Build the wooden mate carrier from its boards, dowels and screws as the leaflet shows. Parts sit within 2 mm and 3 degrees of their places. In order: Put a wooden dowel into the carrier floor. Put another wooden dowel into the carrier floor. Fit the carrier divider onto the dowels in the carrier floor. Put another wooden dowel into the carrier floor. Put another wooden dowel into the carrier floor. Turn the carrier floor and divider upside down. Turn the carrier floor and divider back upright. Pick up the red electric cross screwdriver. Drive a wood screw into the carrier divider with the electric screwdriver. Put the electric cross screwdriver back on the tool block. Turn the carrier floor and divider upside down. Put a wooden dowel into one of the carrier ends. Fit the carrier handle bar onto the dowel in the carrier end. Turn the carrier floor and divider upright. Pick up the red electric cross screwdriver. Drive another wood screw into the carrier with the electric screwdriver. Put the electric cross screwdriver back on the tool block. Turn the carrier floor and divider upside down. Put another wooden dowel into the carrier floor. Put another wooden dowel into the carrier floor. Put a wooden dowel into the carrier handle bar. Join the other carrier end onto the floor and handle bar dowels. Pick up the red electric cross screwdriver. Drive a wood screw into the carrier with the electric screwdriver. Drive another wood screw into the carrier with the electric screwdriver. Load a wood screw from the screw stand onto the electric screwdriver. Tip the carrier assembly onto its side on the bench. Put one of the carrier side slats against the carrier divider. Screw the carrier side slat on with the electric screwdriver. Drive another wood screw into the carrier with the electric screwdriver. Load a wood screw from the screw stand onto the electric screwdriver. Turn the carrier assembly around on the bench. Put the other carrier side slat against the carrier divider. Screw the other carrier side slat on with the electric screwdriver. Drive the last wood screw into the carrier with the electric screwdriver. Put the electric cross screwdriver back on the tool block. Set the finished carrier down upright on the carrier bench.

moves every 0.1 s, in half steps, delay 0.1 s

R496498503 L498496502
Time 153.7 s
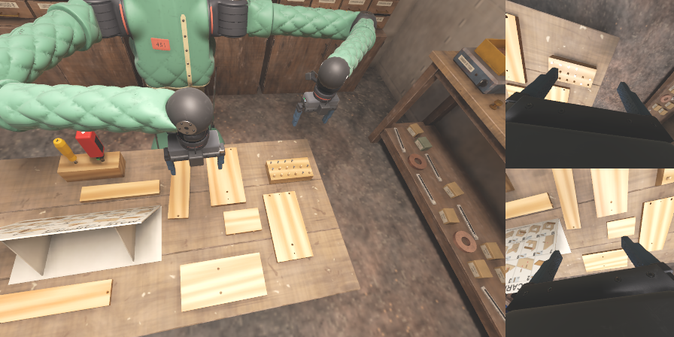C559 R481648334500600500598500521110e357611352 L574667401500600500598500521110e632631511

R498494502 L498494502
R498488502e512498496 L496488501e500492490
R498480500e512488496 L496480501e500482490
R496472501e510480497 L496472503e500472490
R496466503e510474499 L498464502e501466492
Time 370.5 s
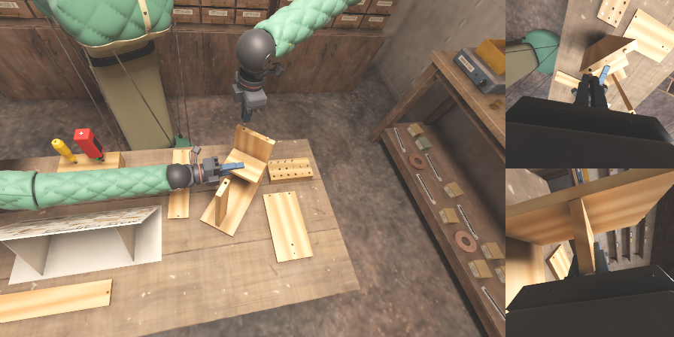C559 R515680357597500524500400500016e344643315 L512642373500600500534500406006e592562468

L496522501e499510490
L496516501
L498516500
L498520500
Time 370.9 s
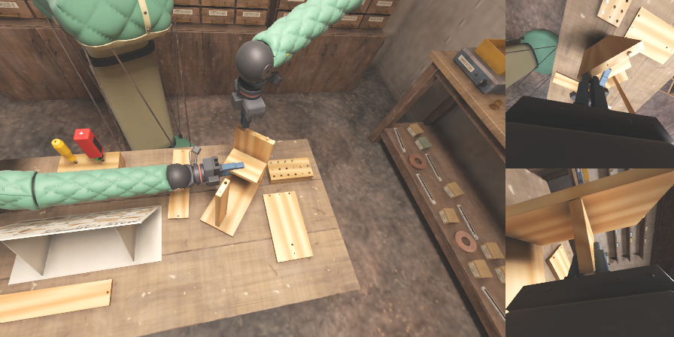C559 R515680357597500524500400500016e345643314 L512646373500600500534500406006e591563467

L498522500
L498518500
hold
L498514500
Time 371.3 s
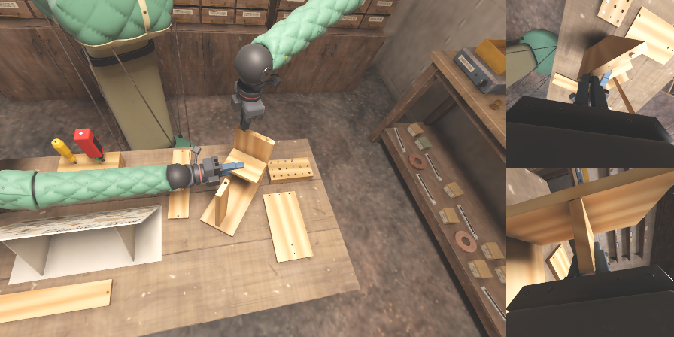C559 R515680357597500524500400500016e345643314 L512648373500600500534500406006e591564467

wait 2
L498506500
L498498498
hold
L496496501500500500510
L496496501500500500508
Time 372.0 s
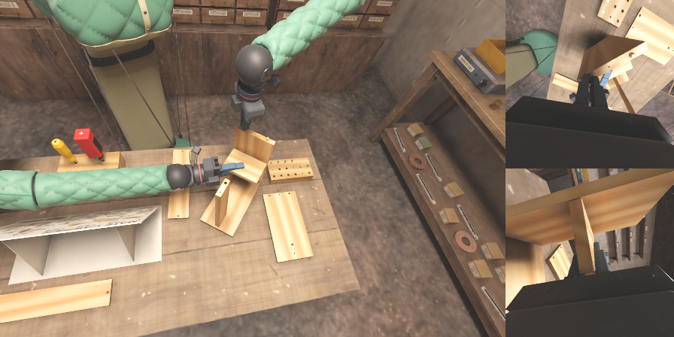C559 R515680357597500524500400500016e345643315 L512648373500600501534501406006e591564467

hold
hold
L496496503
L496486503
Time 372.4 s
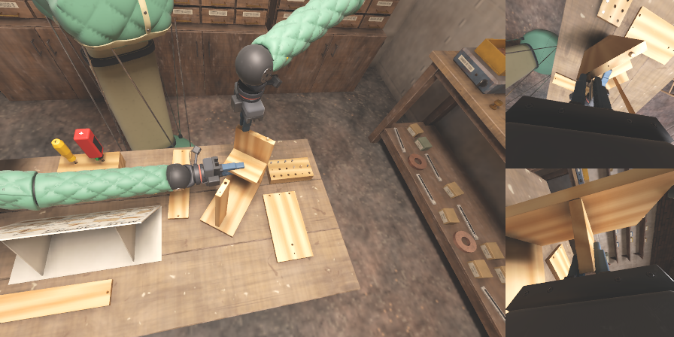C559 R515680357597500524500400500016e344643315 L512648373500600501534501406014e591564467

L498474502
L498478500
hold
hold
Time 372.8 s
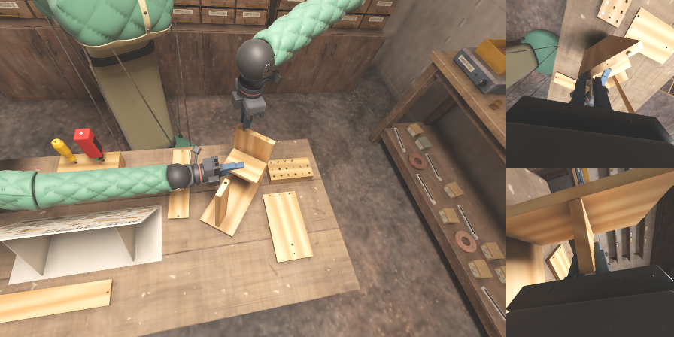C559 R515680357597500524500400500016e344643315 L512645373500600501534501406014e591563467

L496498501500500498486
hold
L496496501500500500500
hold
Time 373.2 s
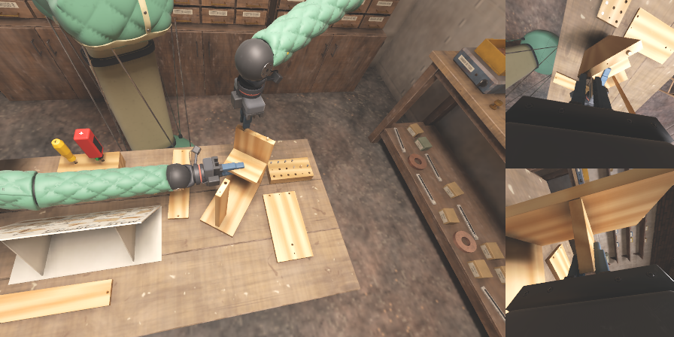C559 R515680357597500524500400500016e344643315 L512645373500600501534500406000e591563467

L498498500
L498502502
L498506502
L498514500
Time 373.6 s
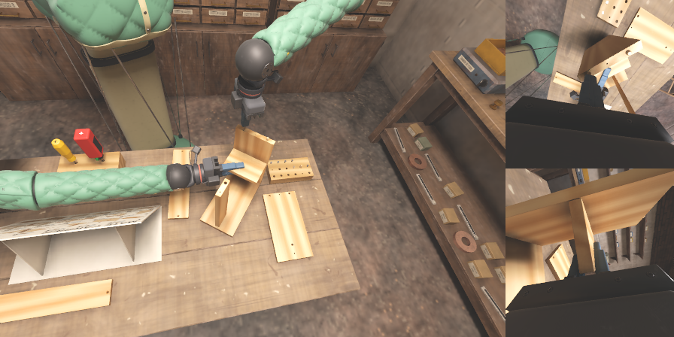C559 R515680357597500524500400500016e344643315 L512645373500600501534501406000e591563467

L496520501
L496526501e498508488
L496536501e498514488
L498542500
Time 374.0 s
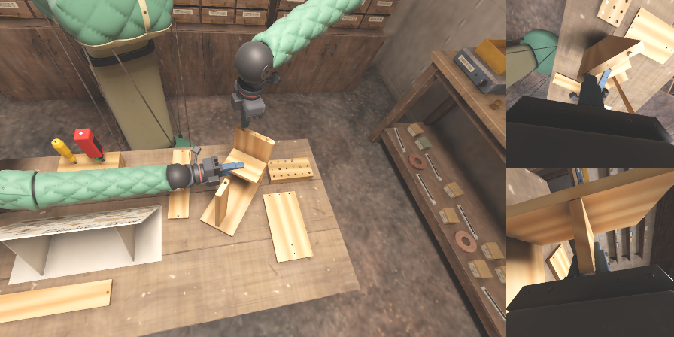C559 R515680357597500524500400500016e345642314 L512647373500600500534500406000e591563466

L498544500
L498540502
L498538502
hold
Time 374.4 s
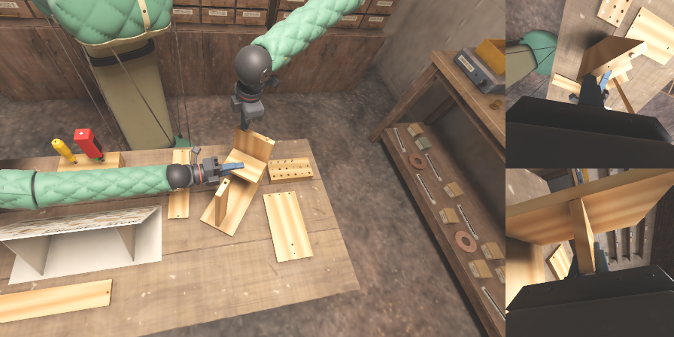C559 R515680357597500524500400500016e345642314 L512648373501600500534500406000e591564466

hold
hold
L496504503
L499478504500500500520
L509474509
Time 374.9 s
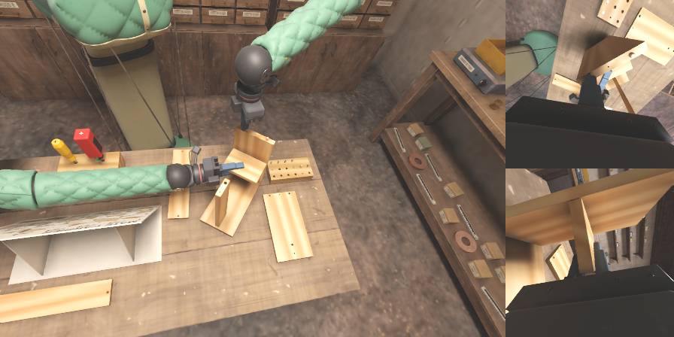C559 R515680357597500524500400500016e345643314 L512647373500600501534501406004e591564466

L523486519
L547518531
L570544536e508516566
L590562535e506518570
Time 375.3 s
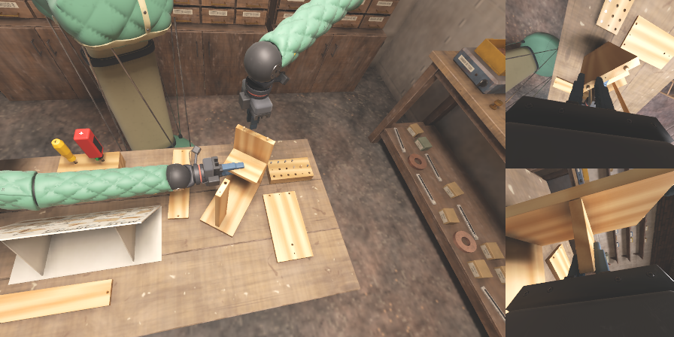C559 R515680357597500524500400500016e345643315 L522650378500600501534500406020e593565477

L599568528e503520562
L600572521e502522552
L601570513
L600574507
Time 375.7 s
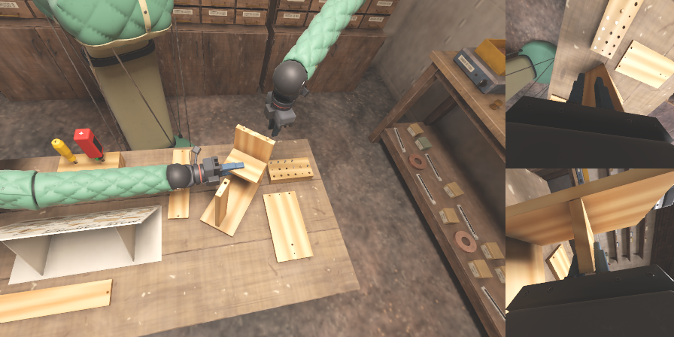C559 R515680357597500524500400500016e344643314 L543665383500600501534501406020e593568490

L599572501
L601576497
L598578491e498524488
L587582485e498526472
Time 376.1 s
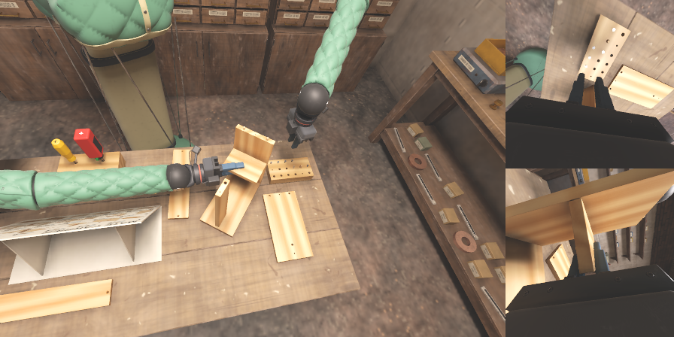C559 R515680357597500524500400500016e344643314 L564682382500600501534501406020e593573493

L574582481e496534460
L550578484e494540460
L529570490e494536460
L507550495
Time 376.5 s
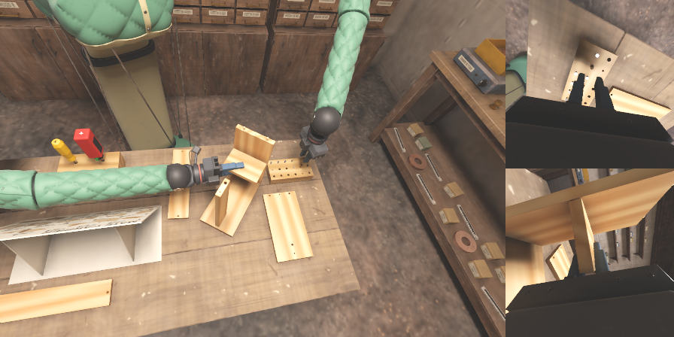C559 R515680357597500524500400500016e344642315 L576698379500600501534501406020e592580488

L500534498
L496514501
L496504501
hold
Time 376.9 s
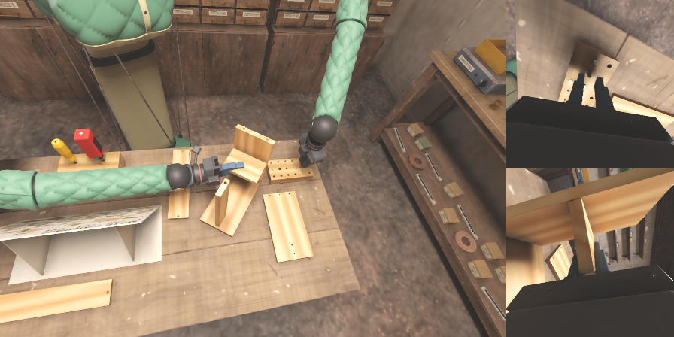C559 R515680357597500524500400500016e344643315 L577703379500600501534500406020e592582486

hold
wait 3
L496506501
L496516501
L496524501
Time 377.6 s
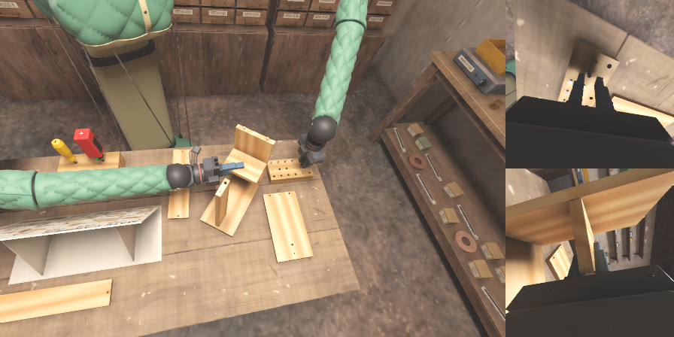C559 R515680357597500524500400500016e344643315 L576705379500600501534500406020e591583486

L498522502
L498512502
hold
L496496501
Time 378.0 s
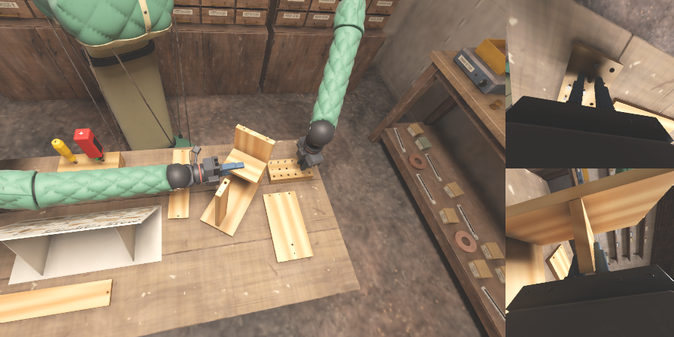C559 R515680357597500524500400500016e344643315 L577709379500600500534500406020e591585485

hold
L498498500500500500480
L498496500
hold
hold
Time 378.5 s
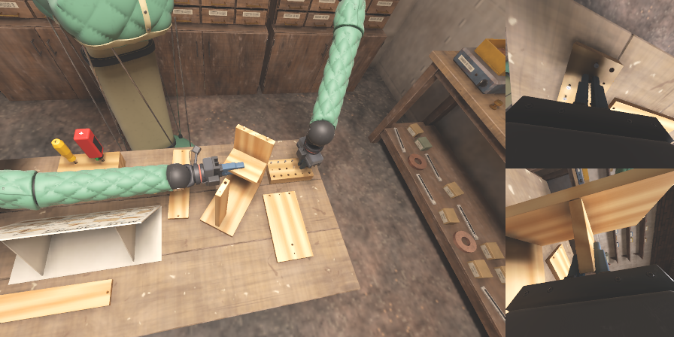C559 R515680357597500524500400500016e344643315 L577709379500600500534500406006e591585485

L498494500
L498480500
L496464501
L496452499e503480495
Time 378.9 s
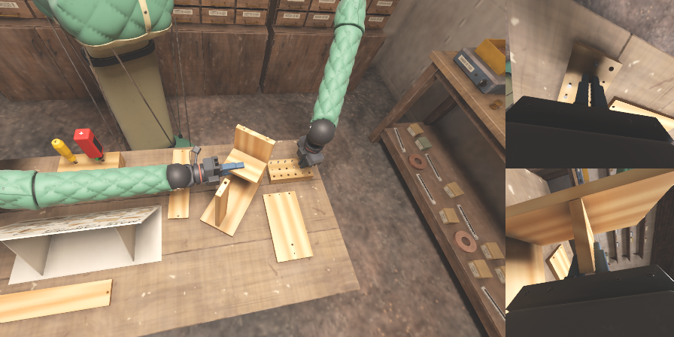C559 R515680357597500524500400500016e344643315 L576705379500600500534500406006e591583486

L493446495
L479436479
L462426463
L443412444
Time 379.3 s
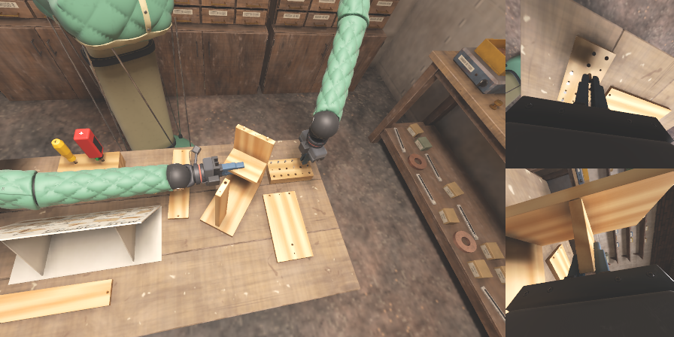C559 R515680357597500524500400500016e344643314 L573693375500600500534500406006e592578485

L431404433e499474437
L421402429e497470428
L417404430e495472426
L411408432500500502500e490478419
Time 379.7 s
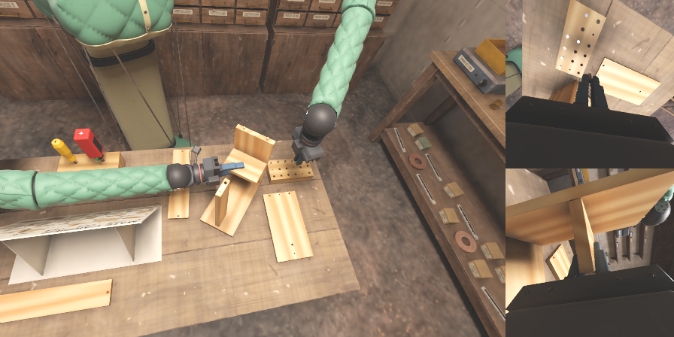C559 R515680357597500524500400500016e344643315 L558674361500600500534500406006e592572474

L409410435e488478417
L403412434e485474411
L399416434e480478406
L399420436e475474403
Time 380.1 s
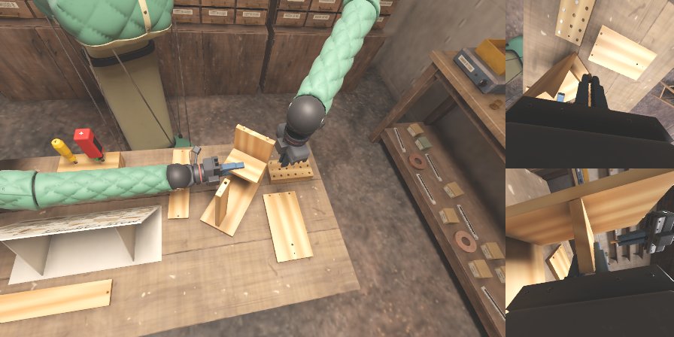C559 R515680357597500524500400500016e345643315 L539657347500600500534500406006e589566458

L395424437
L391430437
L390432442e460478397
L395444447
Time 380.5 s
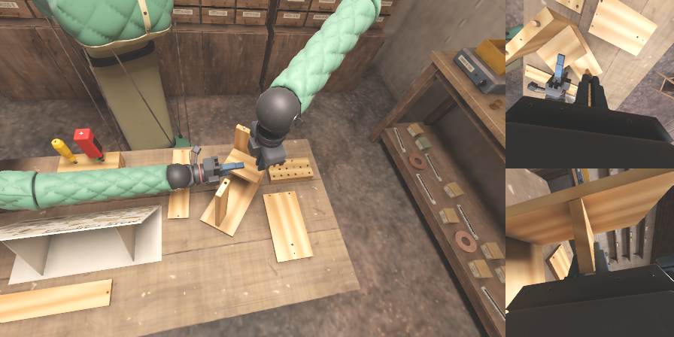C559 R515680357597500524500400500016e344643315 L518642334500600500534501406006e583560439

L404456456
L422474467
L442488478
L470508490
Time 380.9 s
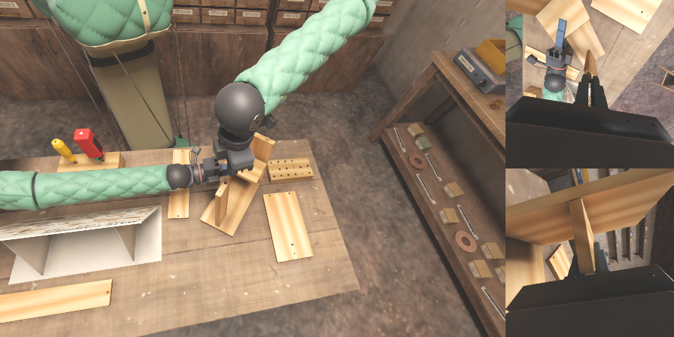C559 R515680357597500524500400500016e345643315 L501636326500600501534501406006e577558425

L490520498
L500516502e495512491
hold
hold
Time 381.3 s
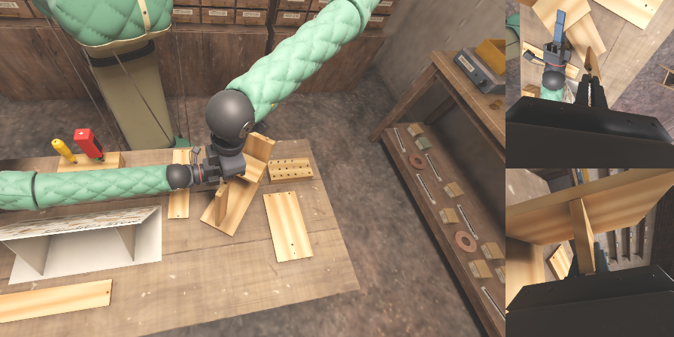C559 R515680357597500524500400500016e345643315 L500639325500600500534501406006e576559424

hold
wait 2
L501498504
hold
hold
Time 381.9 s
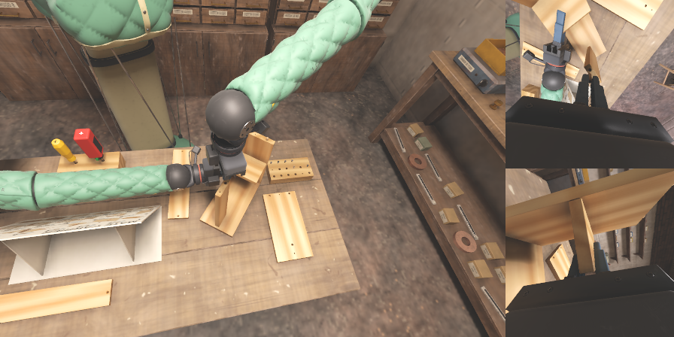C559 R515680357597500524500400500016e345643315 L500640326500600500534501406006e576560424

hold
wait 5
L500514502500500498500
L500528502
L498530502
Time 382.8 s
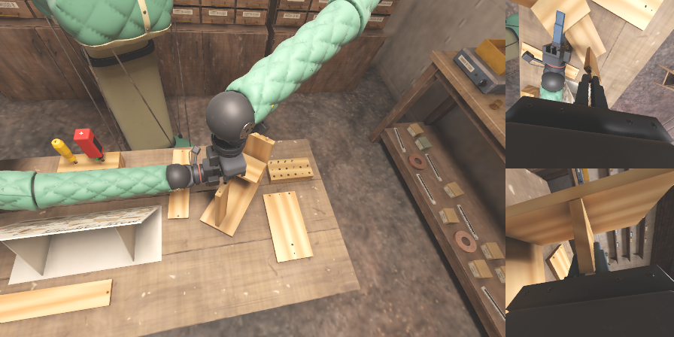C559 R515680357597500524500400500016e345643315 L500643326500600501534500406006e576561423

L498522502
L500518502
L501516504
L501518504
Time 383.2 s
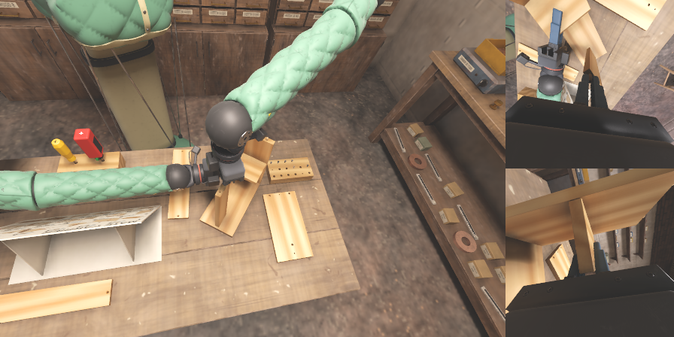C559 R515680357597500524500400500016e345642314 L500646326500600500534500406006e575564423

L501524504
L500522502500500500500
hold
hold
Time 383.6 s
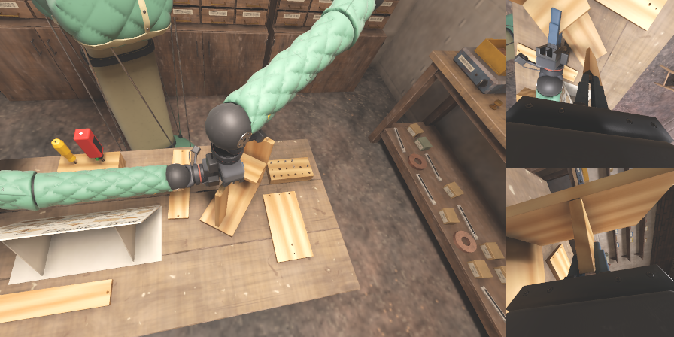C559 R515680357597500524500400500016e345642314 L500648326500600500534500406006e575565423

hold
L501514504
hold
L501508504
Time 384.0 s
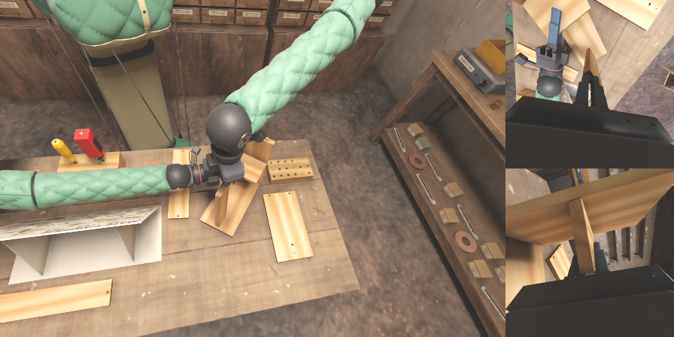C559 R515680357597500524500400500016e345642314 L500648326500600500534500406006e575565423

L499500504e497498494
L499496504e497496494
L499496504500500500510e497504496
Re513490494 L499496504500500500508
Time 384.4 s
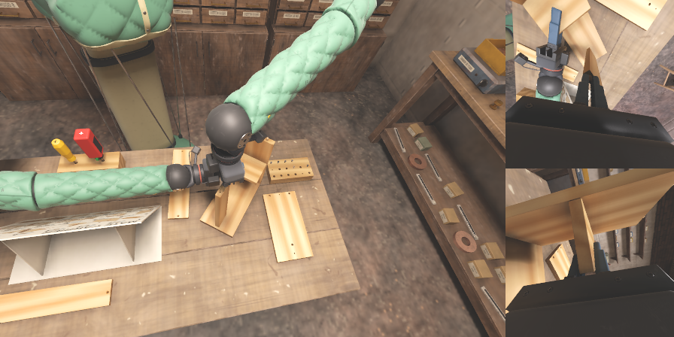C559 R515680357597500524500400500016e345643314 L500648325500600500534500406006e575564423

hold
hold
hold
L500490502
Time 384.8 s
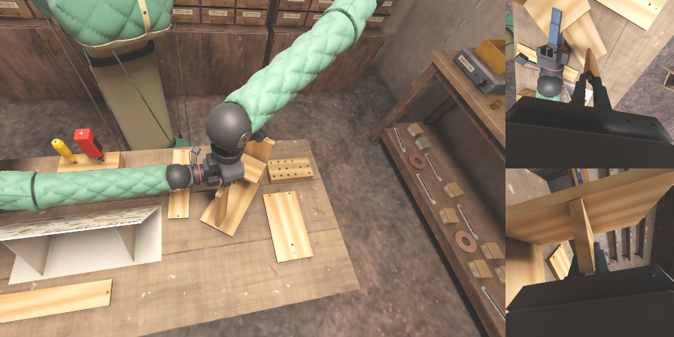C559 R515680357597500524500400500016e345643315 L500648326500600500534500406014e575564423

L500478502
L498476502
hold
hold
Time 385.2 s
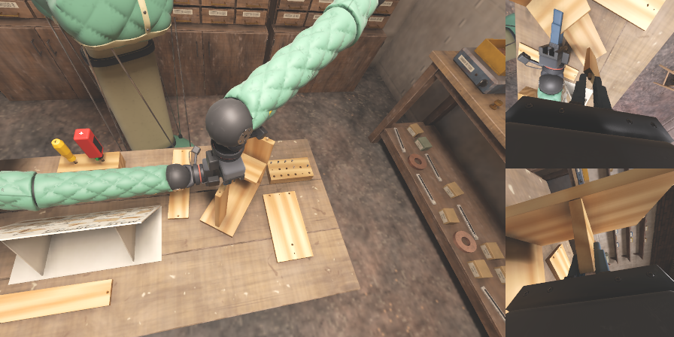C559 R515680357597500524500400500016e345643315 L500645326500600500534500406014e576563423

L500498502500500500486
hold
hold
hold
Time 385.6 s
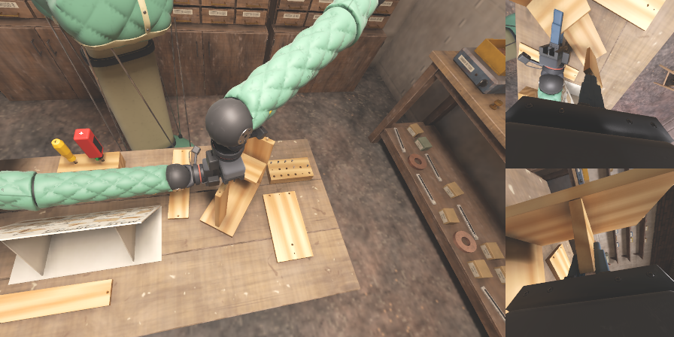C559 R515680357597500524500400500016e344643315 L500645326500600500534500406000e576563423

hold
L500500502
L500502502
L498510502
L499518504e495510491
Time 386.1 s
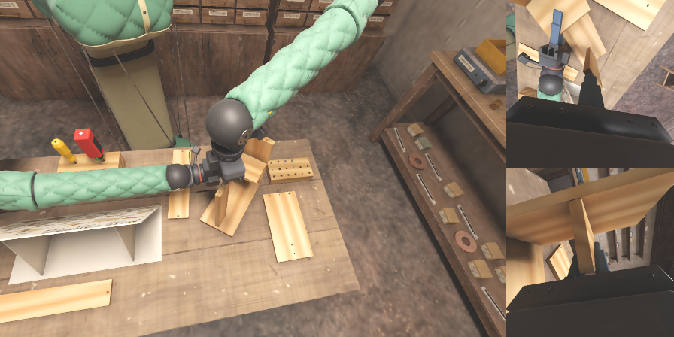C559 R515680357597500524500400500016e345643315 L500646326500600500534500406000e576563423

L499524504
L499534504
L501544504
L501550504
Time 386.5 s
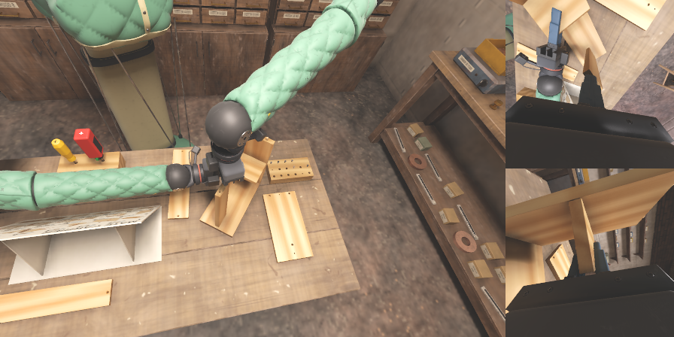C559 R515680357597500525500400500016e345642314 L500648326501600499534499406000e575564423

L501550504
hold
hold
R500498500
